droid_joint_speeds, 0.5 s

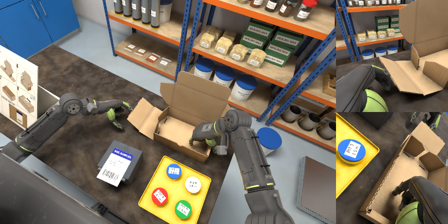R joints 49 40 -52 86 79 -82 -58, 475 -204 28, 1 -22 -98, -3 97 -22, 58, tips 15 -4 124, 15 93 126, 6 44 74, -10 40 66, -21 39 60. L joints -1 25 -9 117 46 -59 22, 429 126 36, 2 -59 -81, -99 10 -10, 50, tips 15 -14 125, 24 -80 126, 7 -79 125, -10 -40 66, -21 -39 59. Torso joints 423. Base. Camera 100 -181 702, 55 21 -81, 45 -89 7

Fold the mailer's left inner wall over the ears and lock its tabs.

[0.00, 0.00, 0.00, 0.00, 0.00, 0.00, 0.00, 0.60, -0.001, 0.022, 0.001, 0.002, -0.030, 0.003, 0.000, 0.000, -0.004, 0.000, 0.000, -0.004, 0.001, 0.000, -0.004, 0.21, 0.08, -0.10, 0.11, -0.01, -0.18, -0.05, 0.48, 0.000, 0.000, 0.000, 0.000, 0.000, 0.000, 0.000, 0.000, 0.000, 0.000, 0.000, 0.000, 0.000, 0.000, 0.000, 0.000, 0.000, 0.000, 0.000]
